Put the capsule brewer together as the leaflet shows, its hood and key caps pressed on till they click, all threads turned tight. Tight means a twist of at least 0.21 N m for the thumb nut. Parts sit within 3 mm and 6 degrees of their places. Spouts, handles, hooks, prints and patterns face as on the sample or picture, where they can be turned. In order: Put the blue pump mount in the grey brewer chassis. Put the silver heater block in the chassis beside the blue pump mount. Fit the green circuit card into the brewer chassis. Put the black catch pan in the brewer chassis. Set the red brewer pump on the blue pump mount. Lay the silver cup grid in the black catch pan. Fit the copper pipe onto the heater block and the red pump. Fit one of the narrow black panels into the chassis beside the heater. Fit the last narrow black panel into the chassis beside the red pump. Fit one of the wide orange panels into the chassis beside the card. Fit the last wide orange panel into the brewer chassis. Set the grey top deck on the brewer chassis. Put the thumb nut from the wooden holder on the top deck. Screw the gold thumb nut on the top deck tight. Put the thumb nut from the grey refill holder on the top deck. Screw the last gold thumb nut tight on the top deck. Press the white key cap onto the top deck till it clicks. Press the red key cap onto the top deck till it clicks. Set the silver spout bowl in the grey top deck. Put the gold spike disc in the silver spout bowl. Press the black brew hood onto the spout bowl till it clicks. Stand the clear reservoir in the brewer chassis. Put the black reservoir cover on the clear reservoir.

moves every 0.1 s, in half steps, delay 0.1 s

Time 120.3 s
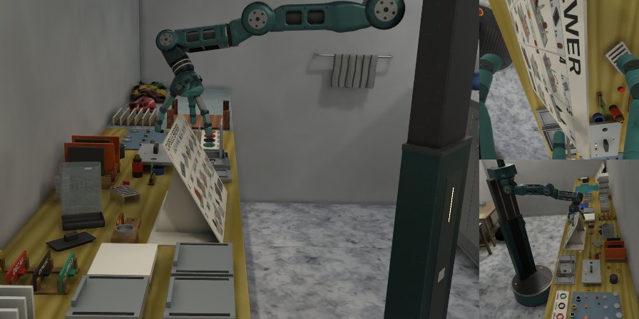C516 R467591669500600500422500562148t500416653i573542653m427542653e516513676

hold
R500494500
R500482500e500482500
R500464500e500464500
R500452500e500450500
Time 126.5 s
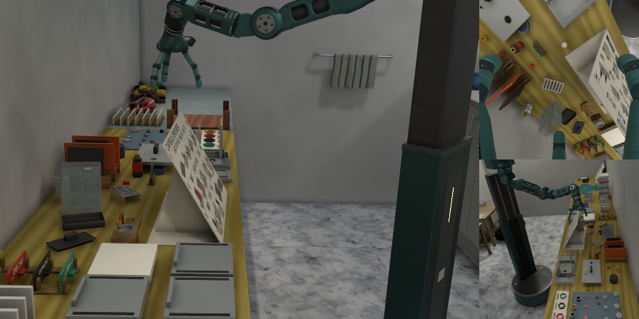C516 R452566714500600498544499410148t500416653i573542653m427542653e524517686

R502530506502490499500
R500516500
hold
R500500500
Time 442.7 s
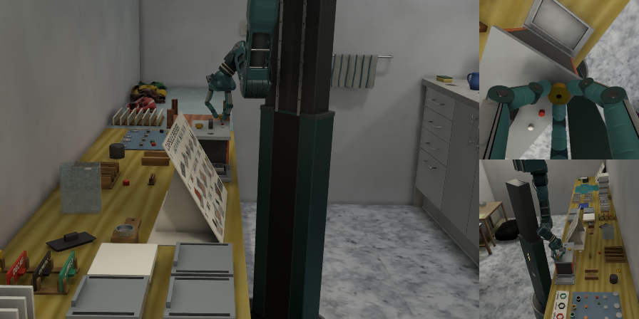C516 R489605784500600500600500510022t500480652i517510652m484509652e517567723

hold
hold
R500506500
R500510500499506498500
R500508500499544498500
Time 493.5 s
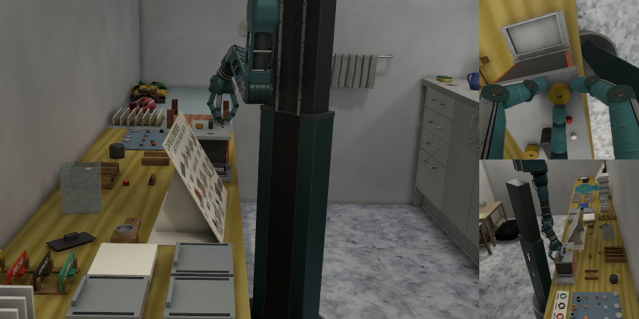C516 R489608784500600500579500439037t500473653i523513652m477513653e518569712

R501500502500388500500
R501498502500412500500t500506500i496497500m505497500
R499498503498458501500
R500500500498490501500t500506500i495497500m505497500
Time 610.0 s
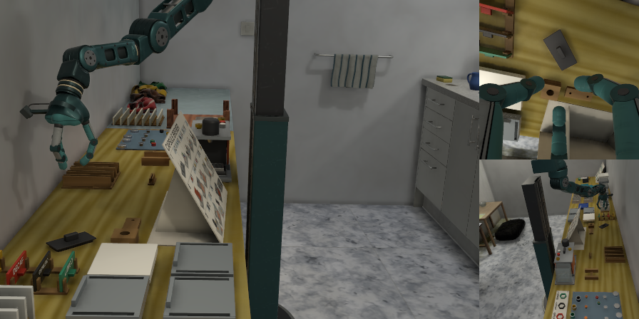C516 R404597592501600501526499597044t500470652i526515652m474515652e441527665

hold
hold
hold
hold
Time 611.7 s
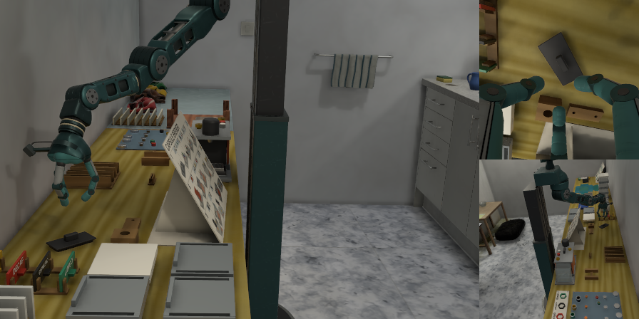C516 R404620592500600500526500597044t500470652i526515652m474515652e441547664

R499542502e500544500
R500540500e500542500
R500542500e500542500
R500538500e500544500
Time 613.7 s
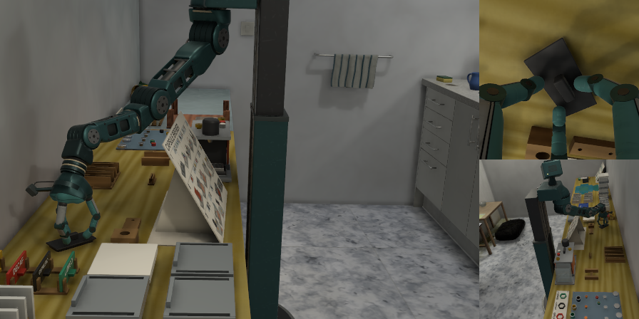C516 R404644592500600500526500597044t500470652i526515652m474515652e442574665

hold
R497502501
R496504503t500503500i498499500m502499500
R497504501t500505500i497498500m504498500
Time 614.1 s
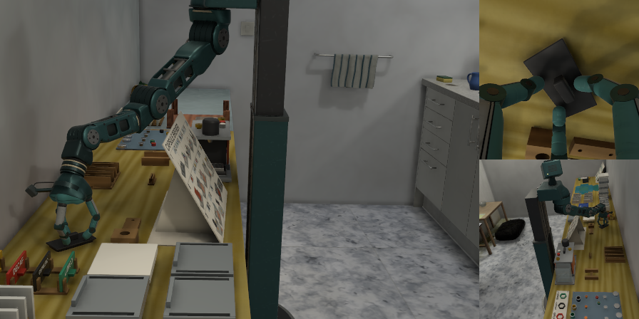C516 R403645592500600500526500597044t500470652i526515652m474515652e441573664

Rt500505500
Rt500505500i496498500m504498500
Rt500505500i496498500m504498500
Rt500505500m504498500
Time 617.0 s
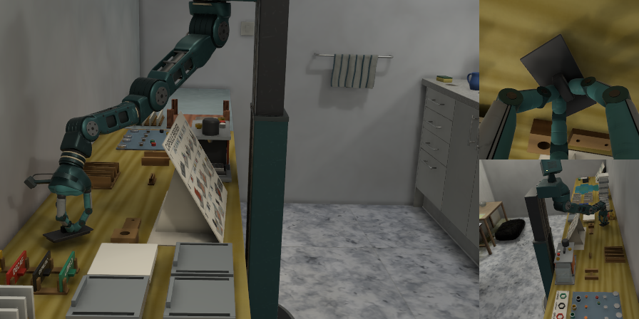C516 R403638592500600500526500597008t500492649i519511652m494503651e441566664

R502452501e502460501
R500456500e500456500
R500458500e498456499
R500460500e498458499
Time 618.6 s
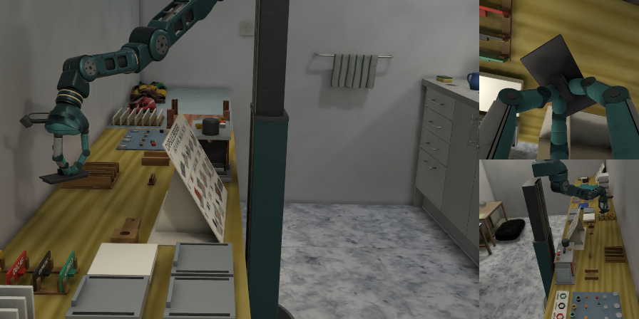C516 R403601592500600500526500597008t500492649i519511652m494503651e441531665

R500488500e498476499
R500496500e500494500
hold
hold
R497488510503494499500
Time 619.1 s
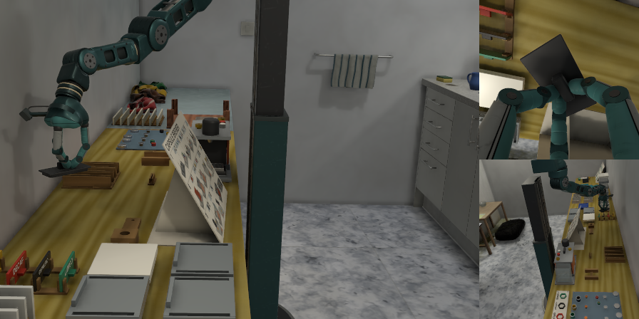C516 R403598592500600500526500597008t500492649i519511652m494503651e441526664

R497478525504488497500
R495484547504480497500
R496500567504474500500
R498514588504468502500
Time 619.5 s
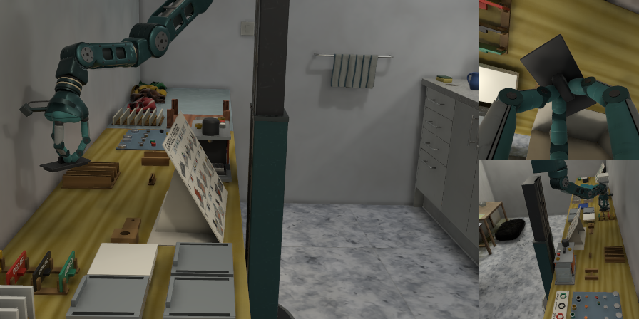C516 R403595597501600502518498598008t500492649i519511652m494503651e441532669

R501522600504464502500
R502528606504462502500
R502528606502462501500
R502530606501462503500
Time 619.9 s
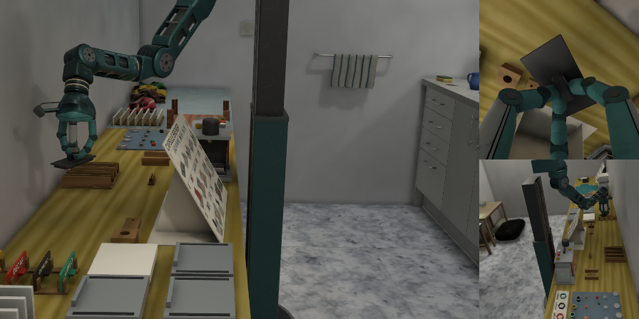C516 R403600618498600504492496600008t500492649i519511652m494503651e443548684

R502530606503462504500
R504532606505464504500
R505530605505464504500
R505530605504464506500
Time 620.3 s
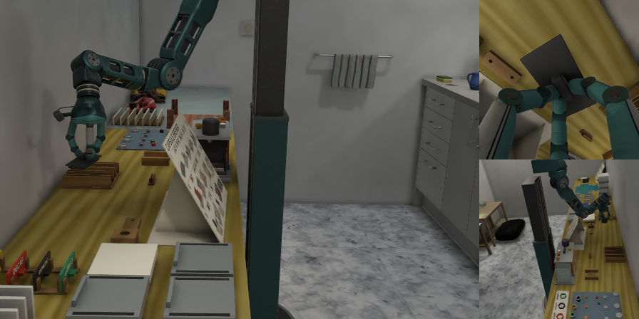C516 R403606641494600504465494593008t500492649i519511652m494503651e448558699

R505530605504464506500
R505530605505466507500
R505530605506466510500
R507530605506464514500
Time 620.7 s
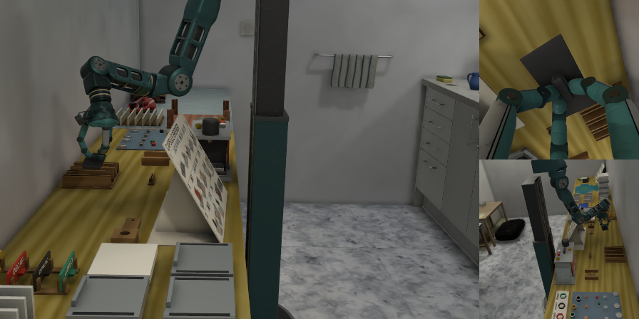C516 R404613663488599504442490581008t500492649i519511652m494503651e455565712

R507528605507464517500
R508526608508464520500
R508524608510464520500
R508522608513464524500
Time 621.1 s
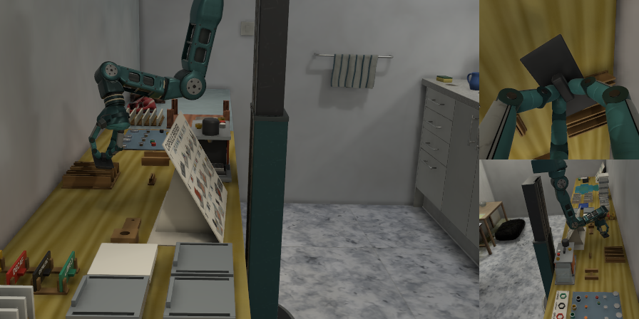C516 R405619686475597503424478562008t500492649i519511652m494503651e466569723

R506518607514464527500
R506512607515462525500
R506504607516460521500
R507500605518460518500
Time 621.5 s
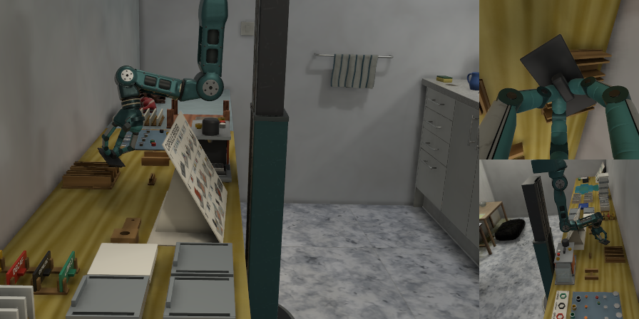C516 R407623710457590501416460537008t500492649i519511652m494503651e481570729

R508498604518460513500
R512496604521460508500
R518494602523460502500
R527492600524460496500
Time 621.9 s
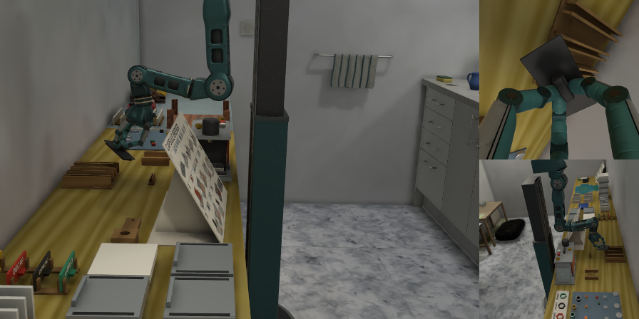C516 R409622732449586497414449505008t500492649i519511652m494503651e489569728

R537486598524460492500
R548476594525462490500
R554468590526466488500
R557460585525470485500
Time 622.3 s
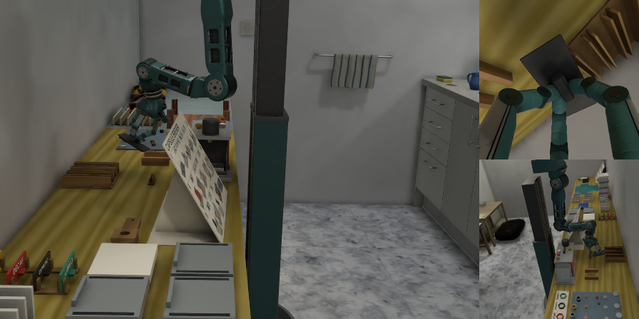C516 R418619752454589497415455472008t500492649i519511652m494503651e490569725

R554450582524472483500
R554444577521474484500
R555440575519478483500
R556438573517482484500
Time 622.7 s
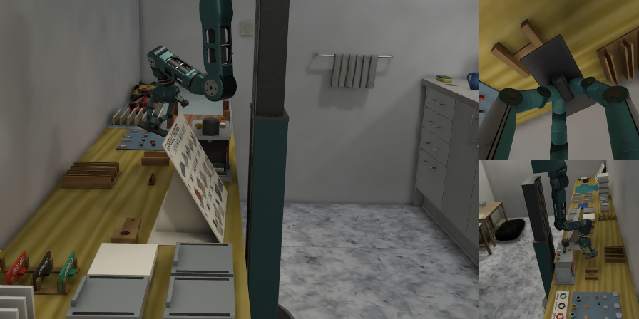C516 R431609770465594502420471448008t500492649i519511652m494503651e488569723

R557438570515486483500
R565446567511490481500
R573456564505494480500
R582472560499502479500
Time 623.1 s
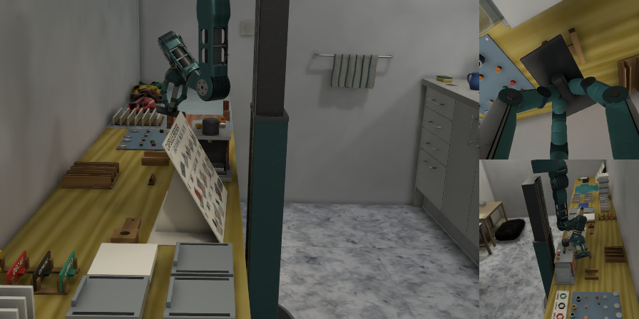C516 R444597784477597507423486437008t500492649i519511652m494503651e483570725

R590486557496506480500
R594500554494510480500
R593512551493512481500
R579524543494510484500
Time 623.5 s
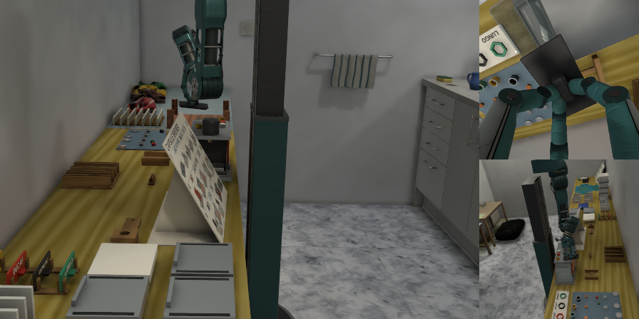C516 R464594795491599504420495440008t500492649i519511652m494503651e478570731

R560532531494508488500
R534534521497504492500
R514530511
R503518504
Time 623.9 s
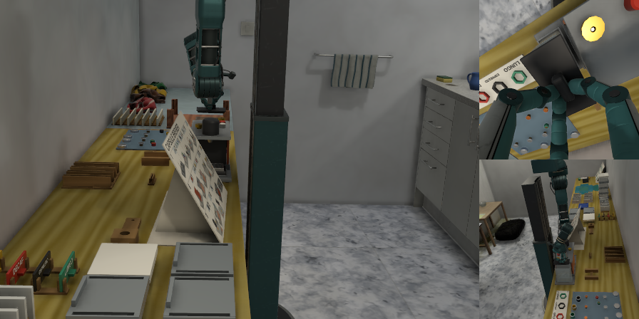C516 R478600802499600499416499445008t500492649i519511652m494503651e478570735

hold
hold
hold
R496502503500502500500
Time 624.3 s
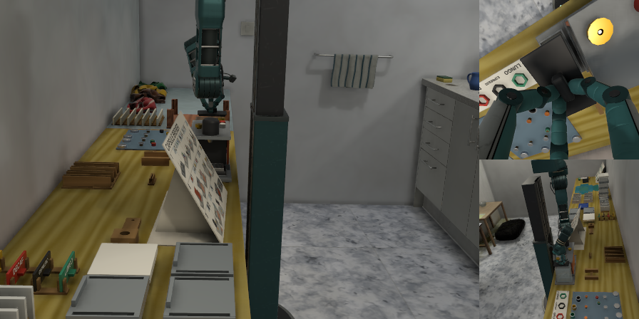C516 R478602803500600500416500445008t500492649i519511652m494503651e478570734

R492506503
R493510501
R497510501
R500506500499500502500
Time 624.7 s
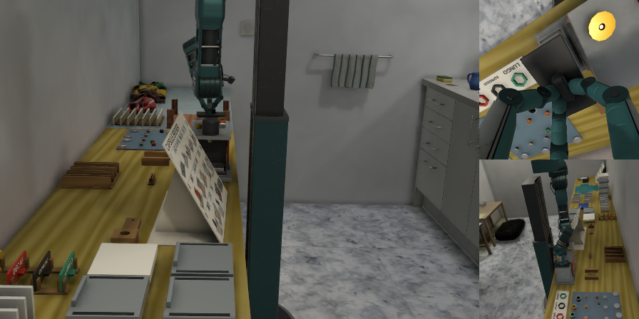C516 R477604803500600500416500446008t500492649i519511652m494503651e478570734

hold
hold
hold
R498502499498500499500
R498506499496500498500
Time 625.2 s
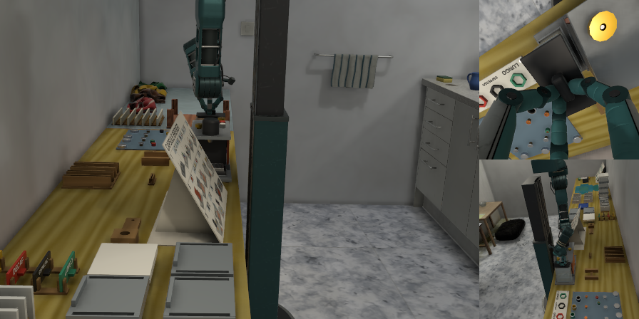C516 R477604803499600499416499446008t500492649i519511652m494503651e478570734

R500510500
R500512500
R500512500
R501510498t500505497
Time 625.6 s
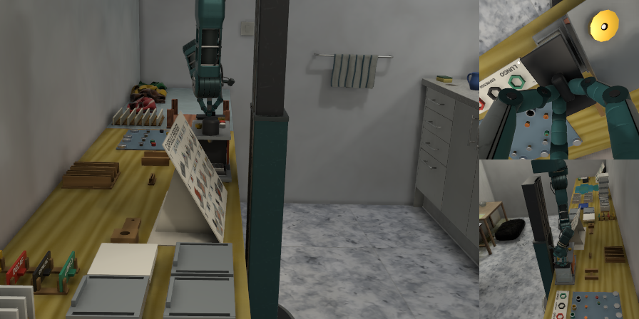C516 R477606803500600498416499446008t500492649i519511652m494503651e478570734

R501506498
hold
hold
R500502500t500503499i491495497m507496496
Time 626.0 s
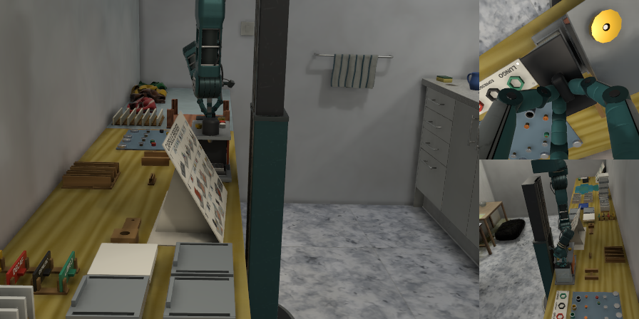C516 R477608803500600498416499446008t500492649i519511652m494503651e478570734

Rt500500501i499500500m501500500
Rt500499500i501500500m499500500
Rt500498500i501501500m499501500
Rt500498499i501501499m498501499
Rt500497500i502501500m497501500
Rt500489501i508505500m487508500
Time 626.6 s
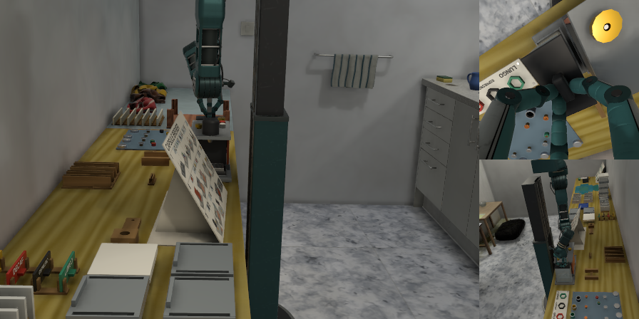C516 R477608803500600498416499446012t500490649i521512652m493504651e478570734

Rt500486502i511506500m480511500
Rt500488502i512507500m479512500
Rt500493502i509505501m483510501
R501500498t500495502i502501501m493504501
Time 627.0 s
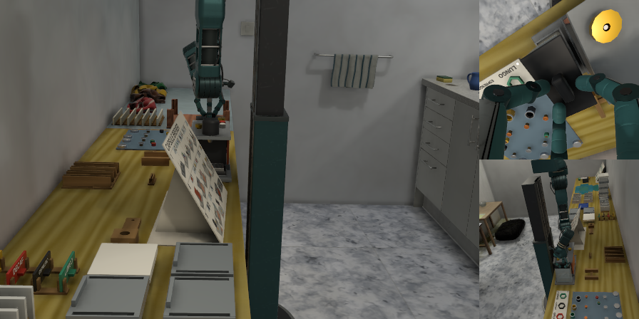C516 R477608803500600498416499446039t500477651i530517652m477513651e478570734

R500500496i494496500m500500501
R500502496i491495500m502499501
R500502496i496498500m503498501
Ri496498500m503498500
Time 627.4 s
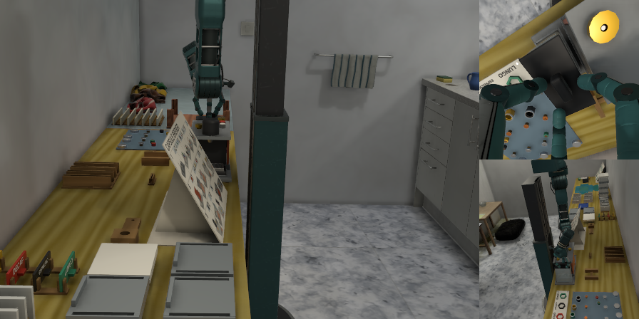C516 R477607802500600498416499446045t500474652i528516652m471517652e478570733

Ri497498500m504498500
Rt500501500i499500500m501500500
Rt500504498i495497498m505497498
Rt500508497i490494496m510494496
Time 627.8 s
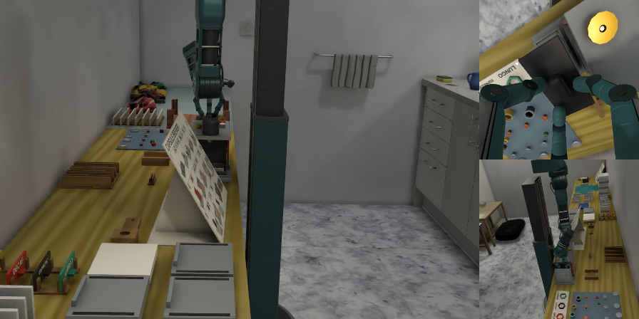C516 R477607802500600498416499446040t500473652i525514652m474515652e478570733

R500492500t500508497
R501470503t500496502i503502502m498501502
R500454518t500487503i512507503m489506503
R498450541t500481502i517510503m484509503
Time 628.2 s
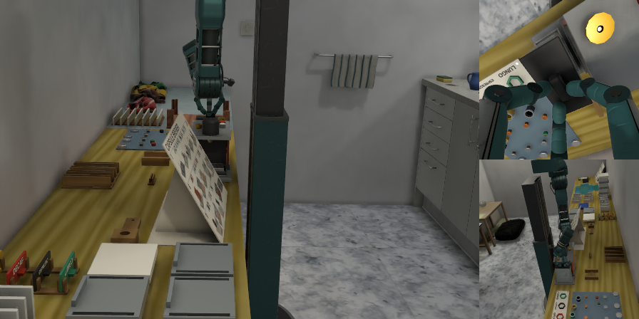C516 R477605802500600498416499446025t500479650i517510650m482511649e478570734

R498450559t500483501i516509501m485509501
R497448565t500489500i510506500
R497448565
R496450563
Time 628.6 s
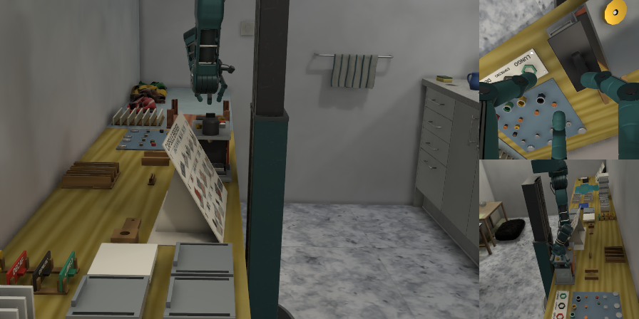C516 R477594813500600498416499446066t500458653i536521653m465520652e475568748

R497454556
R498462546
R499474530
R500488513
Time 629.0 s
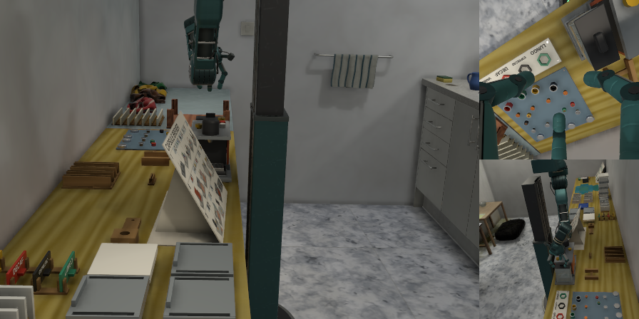C516 R476584825500600497416499446070t500457653i537522652m463522652e472562763

hold
hold
hold
hold
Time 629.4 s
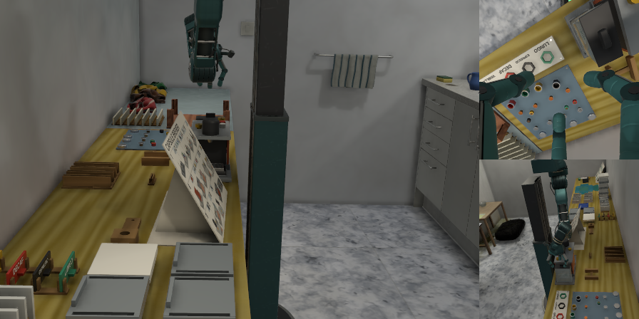C516 R476583827500600498416499446070t500457653i537522652m463522652e472562765

hold
R498502499
hold
hold
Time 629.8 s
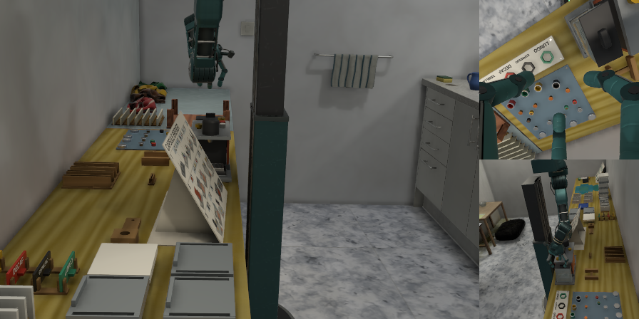C516 R476583827500600498416499446070t500457653i537522652m463522652e472562765

hold
hold
hold
hold
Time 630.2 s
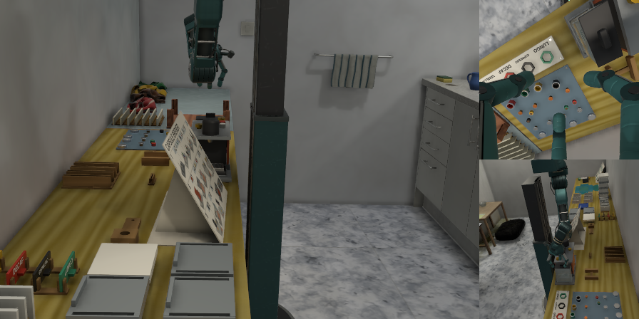C516 R476583827500600498416499446070t500457653i537522652m463522652e472562765

hold
hold
hold
hold
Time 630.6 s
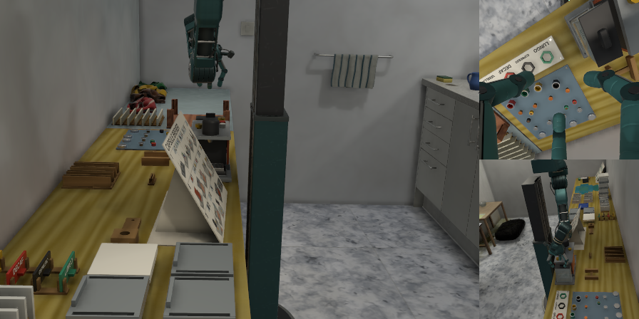C516 R476583827500600498416499446070t500457653i537522652m463522652e472562765

done
